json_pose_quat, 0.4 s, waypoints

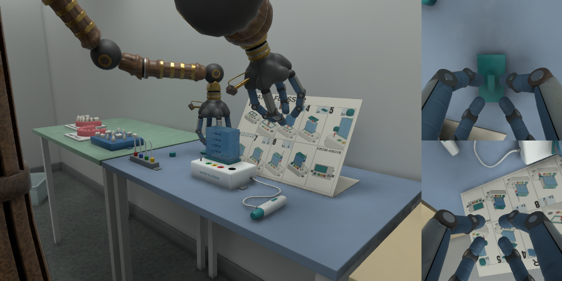R 583 -354 232, 47 -11 -87, 83 40 40, 38, tips 0 -29 179, 29 0 179, 0 29 179, -29 0 179. L 729 83 56, 0 0 -100, 41 91 0, 42, tips 0 31 179, 31 0 179, 0 -31 179, -31 0 179. Base. Camera -166 -859 365, 66 71 -23, 73 -68 -1
{"right": {"position": [0.583, -0.354, 0.232], "rotation": [0.235, 0.540, 0.803, 0.090], "gripper": 0.038, "thumb": [0.000, -0.029, 0.179], "index": [0.029, 0.000, 0.179], "middle": [0.000, 0.029, 0.179], "ring": [-0.029, 0.000, 0.179]}, "left": {"position": [0.729, 0.083, 0.056], "rotation": [0.003, -0.212, -0.977, -0.001], "gripper": 0.042, "thumb": [0.000, 0.031, 0.179], "index": [0.031, 0.000, 0.179], "middle": [0.000, -0.031, 0.179], "ring": [-0.031, 0.000, 0.179]}, "base": [0.000, 0.000, 0.000]}

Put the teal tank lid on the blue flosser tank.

{"right": {"thumb": [0.000, -0.028, 0.179]}, "left": {"position": [0.729, 0.083, 0.031], "rotation": [-0.003, -0.212, -0.977, -0.001], "gripper": 0.043, "thumb": [0.000, 0.032, 0.179]}}
